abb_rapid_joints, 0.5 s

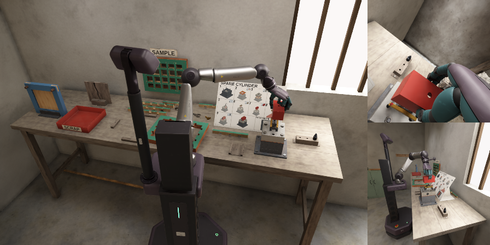R joints 10 37 -77 78 25 56 20, 319 -499 272, 1 0 -100, -14 -99 0, 51, tips 16 13 125, 24 79 125, 7 80 125, -10 43 56, -22 42 51. Torso joints 594. Base. Camera -972 -184 1055, 81 13 -57, 12 -99 -5
MoveAbsJ [10.0,37.3,-76.7,77.8,25.1,56.2,19.6], vmax, fine, tool0;
g_MoveTo 51.3;
Set_thumb [15.6,13.3,124.6];
Set_index [23.6,79.4,125.1];
Set_middle [6.6,79.8,125.2];
Set_ring [-10.0,43.2,55.6];
Set_little [-21.9,42.1,50.7];
Set_torso [593.7];
Set_base [0.0,0.0,0.0];

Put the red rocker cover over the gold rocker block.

MoveAbsJ [7.8,38.7,-77.9,80.1,24.8,55.6,22.2], vmax, fine, tool0;
g_MoveTo 36.7;
Set_thumb [16.7,28.3,122.5];
Set_index [22.9,71.1,124.2];
Set_middle [6.5,73.6,124.1];
Set_ring [-10.1,43.5,55.5];
Set_little [-21.5,42.1,50.6];
Set_base [0.1,0.0,0.0];
